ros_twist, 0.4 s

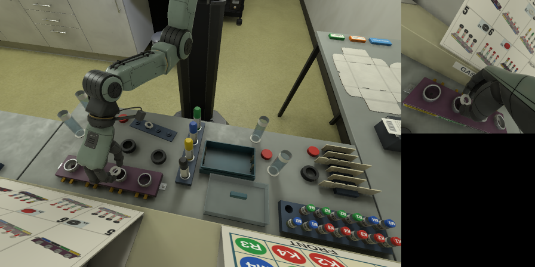R 653 -306 80, 0 0 -100, 91 -42 0, 26, tips 20 33 149, 30 79 150, 8 77 150, -14 51 69. Base. Camera 908 -61 622, -57 5 -82, 7 100 2

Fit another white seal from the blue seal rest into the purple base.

twist: {linear: {x: -0.001, y: 0.002, z: -0.014}, angular: {x: 0.00, y: 0.00, z: 0.00}}
gripper: {position: 0.012}
thumb: {thumb_x: 0.000, thumb_y: 0.000, thumb_z: 0.000}
index: {index_x: 0.000, index_y: 0.000, index_z: 0.000}
middle: {middle_x: 0.000, middle_y: 0.000, middle_z: 0.000}
ring: {ring_x: 0.000, ring_y: 0.000, ring_z: 0.000}
cmd_vel: {linear: {x: 0.000, y: 0.000}, angular: {z: 0.000}}
